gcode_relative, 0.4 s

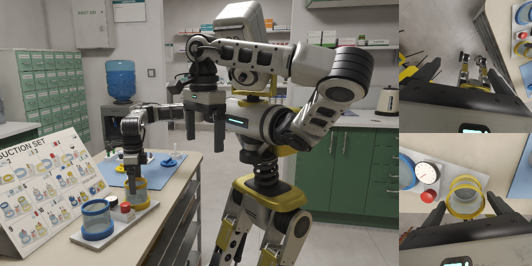R 413 -179 96, -1 0 -100, -50 -87 0, 96. L 360 182 333, 0 0 -100, 0 -100 0, 110. Base. Camera 715 728 520, -51 -82 -25, -85 53 -1

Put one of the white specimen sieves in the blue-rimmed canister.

T1 G91 G1 X0.0 Y-0.1 Z12.9
